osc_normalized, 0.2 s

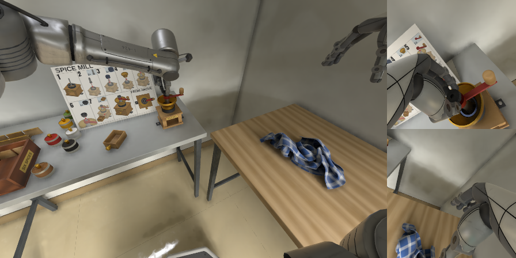R 441 -497 353, 0 0 -100, 100 0 0, 104, tips 9 -10 133, 25 112 135, 7 113 135, -11 113 131. L 749 -2 175, 0 1 -100, -95 -30 0, 20, tips 16 -32 134, 26 -68 135, 6 -69 134, -11 -44 67. Base. Camera 136 -18 490, 72 -13 -68, -18 -98 0

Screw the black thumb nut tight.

[-0.001, 0.002, 0.001, 0.000, 0.000, 0.000, -1.00, 0.000, 0.000, 0.000, 0.000, 0.000, 0.000, 0.000, 0.000, 0.000, 0.000, 0.000, 0.000, -0.002, -0.003, -0.001, 0.002, 0.000, -0.568, 0.89, 0.000, 0.000, 0.000, 0.000, 0.000, 0.000, 0.000, 0.000, 0.000, 0.000, 0.000, -0.010, 0.000, 0.000, 0.000]
